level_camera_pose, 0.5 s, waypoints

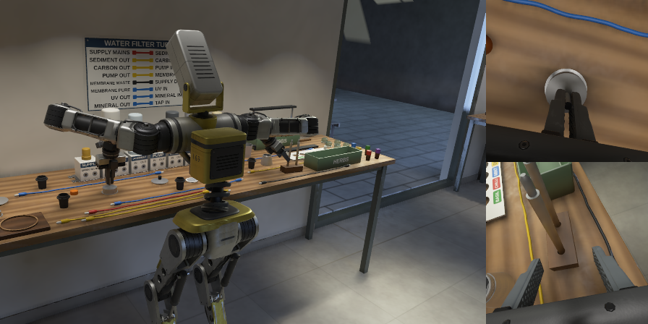R 252 639 2070, 62 71 34, 48 0 -88, 66. L -518 676 1688, -11 98 14, 81 1 59, 7. Base. Camera 727, 2 31 95, 100 -7 0
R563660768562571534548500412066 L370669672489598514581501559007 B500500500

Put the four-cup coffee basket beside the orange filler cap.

L368659670489598514581501559006
